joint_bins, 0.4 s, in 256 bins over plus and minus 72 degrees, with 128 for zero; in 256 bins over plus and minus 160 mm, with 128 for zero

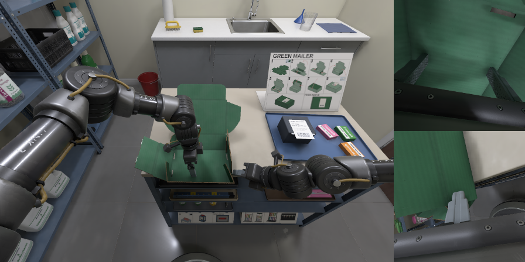R joints 70 53 -111 131 -9 -38 -41, 434 -148 946, 47 56 -69, -3 -77 -64, 0. L joints 88 1 -118 82 -55 3 81, 514 10 896, 0 -12 -99, 100 -3 0, 109. Torso joints 827. Base. Head 0 48. Camera 126 -1 1522, 67 0 -74, 0 -100 0

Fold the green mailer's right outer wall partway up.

108 134 130 128 155 119 95 1 128 128 128 128 128 128 128 254 128 128 128 128 128 128
